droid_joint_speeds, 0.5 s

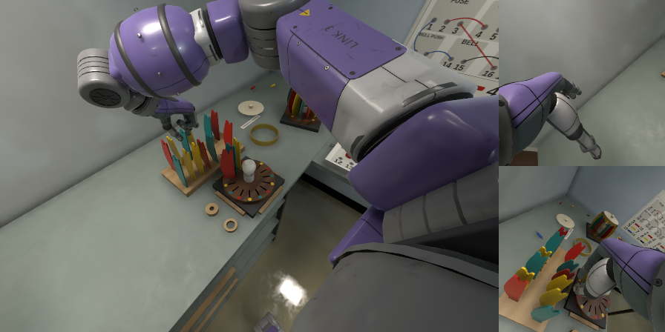R joints 120 24 -112 85 77 -103 139, 539 -179 216, -1 -3 -100, 16 -99 3, 3, tips 15 34 124, 16 60 126, 6 44 72, -10 41 65. L joints 101 65 -46 119 76 -100 45, 448 271 412, 0 0 -100, -100 0 0, 96, tips 15 12 123, 21 -106 124, 4 -106 125, -13 -107 122. Torso joints 487. Base. Head -41 49. Camera 115 -50 555, 49 -42 -76, -65 -76 0

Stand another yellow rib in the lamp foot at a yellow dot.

[-0.23, -0.15, 0.00, -0.30, -0.05, 0.09, 0.07, 0.97, 0.000, 0.000, 0.000, 0.000, 0.000, 0.000, 0.000, 0.000, 0.000, 0.000, 0.000, 0.000, 0.00, 0.00, 0.00, 0.00, 0.00, 0.00, 0.00, 0.00, 0.000, 0.000, 0.000, 0.000, 0.000, 0.000, 0.000, 0.000, 0.000, 0.000, 0.000, 0.000, 0.000, 0.000, 0.000, 0.000, 0.00, 0.00]
